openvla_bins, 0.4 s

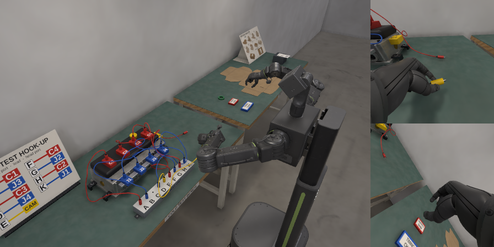R 431 -255 1857, -18 61 77, -92 -39 9, 15, tips 12 20 104, 13 59 105, 5 37 62, -8 34 55, -18 32 50. L 121 100 1729, 18 31 93, 95 18 -24, 3, tips 13 -28 105, 13 -50 106, 6 -38 53, -8 -36 47, -18 -35 43. Base. Camera 1137, 1 -82 -58

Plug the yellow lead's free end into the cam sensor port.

128 128 128 128 128 128 49 128 128 128 128 128 128 128 128 128 128 128 128 128 128 128 128 94 108 125 126 133 0 128 128 128 128 128 128 128 128 128 128 128 128 128 127 127 128 128 128
